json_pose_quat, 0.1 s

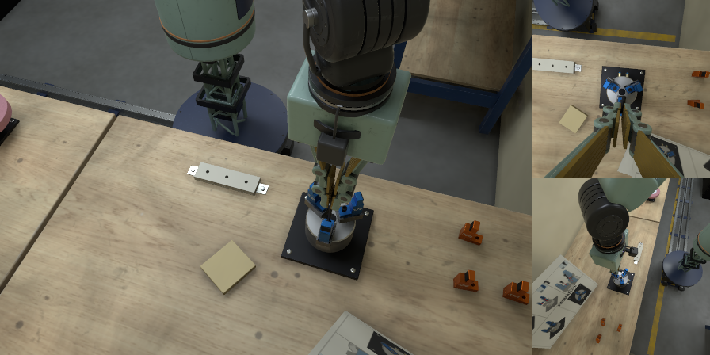R 543 -661 202, 0 0 -100, 100 -5 0, 4. Camera 582 -992 778, -22 48 -85, 95 32 -6
{"arm": {"position": [0.543, -0.661, 0.202], "rotation": [0.001, -0.724, -0.690, 0.000], "gripper": 0.004}}

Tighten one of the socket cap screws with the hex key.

{"arm": {"position": [0.543, -0.661, 0.196], "rotation": [-0.001, -0.724, -0.689, 0.000], "gripper": 0.000}}
